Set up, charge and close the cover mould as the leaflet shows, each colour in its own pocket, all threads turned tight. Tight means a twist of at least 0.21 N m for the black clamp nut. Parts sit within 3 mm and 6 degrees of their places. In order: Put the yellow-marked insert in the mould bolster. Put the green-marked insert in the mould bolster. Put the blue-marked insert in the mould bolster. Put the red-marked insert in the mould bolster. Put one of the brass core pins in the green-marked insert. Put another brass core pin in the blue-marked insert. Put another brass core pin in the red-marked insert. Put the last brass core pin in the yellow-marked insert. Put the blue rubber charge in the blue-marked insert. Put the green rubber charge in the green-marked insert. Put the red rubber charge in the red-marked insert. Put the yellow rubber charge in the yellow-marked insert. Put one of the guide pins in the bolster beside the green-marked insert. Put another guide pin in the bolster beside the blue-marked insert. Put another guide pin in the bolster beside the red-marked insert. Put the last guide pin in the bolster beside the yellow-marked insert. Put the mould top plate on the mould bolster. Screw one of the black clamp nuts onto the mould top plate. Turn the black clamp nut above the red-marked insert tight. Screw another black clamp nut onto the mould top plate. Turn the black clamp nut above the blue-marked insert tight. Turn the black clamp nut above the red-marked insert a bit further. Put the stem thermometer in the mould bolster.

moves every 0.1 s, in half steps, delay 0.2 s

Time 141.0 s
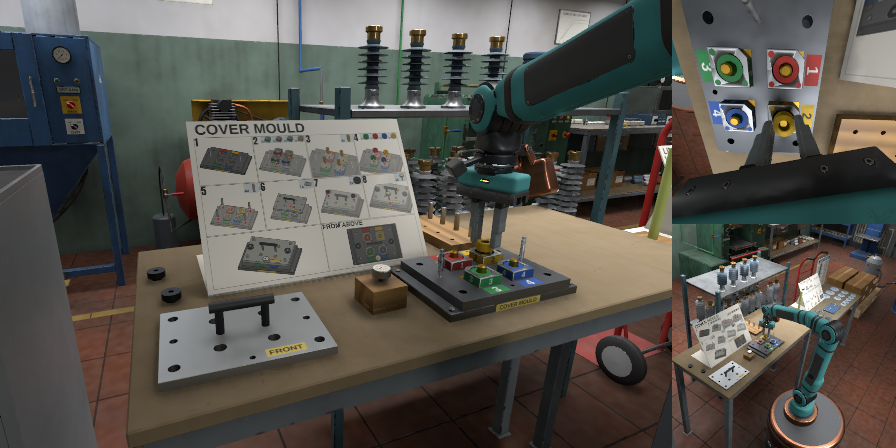C517 R569559425500600500438501579029

R500510498
R500508498
hold
hold
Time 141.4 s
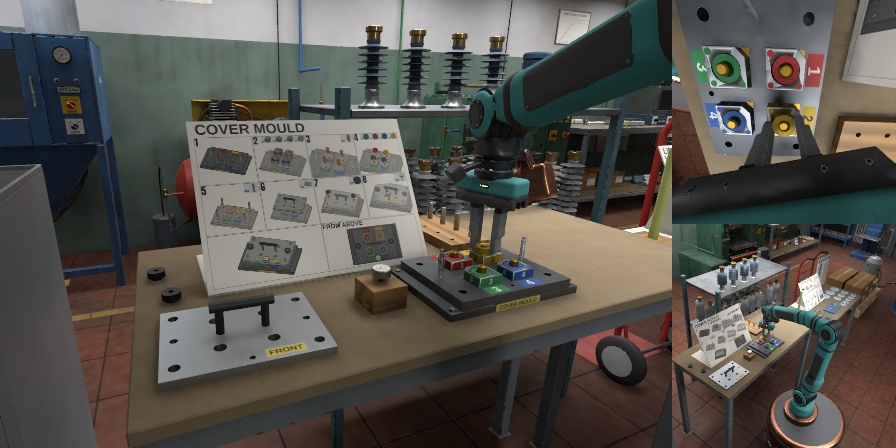C517 R569562425500600500438501579029

hold
hold
hold
R501496496
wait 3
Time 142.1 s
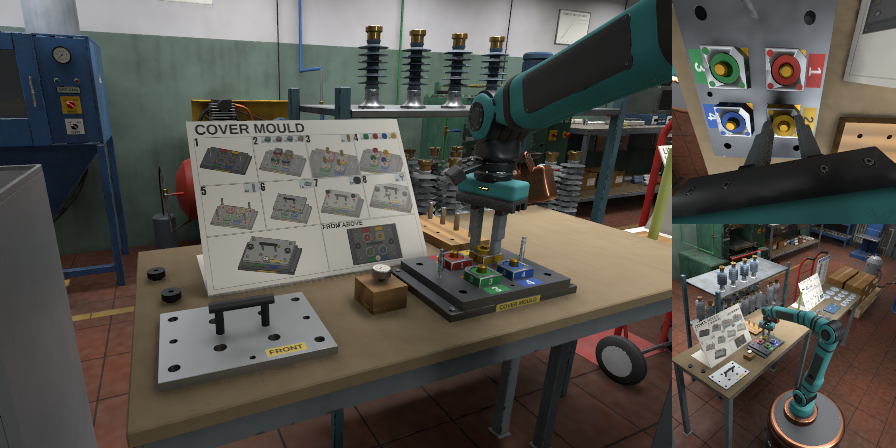C517 R569562424500600500438500579030

R500498498502500500512
hold
hold
hold
R500496500
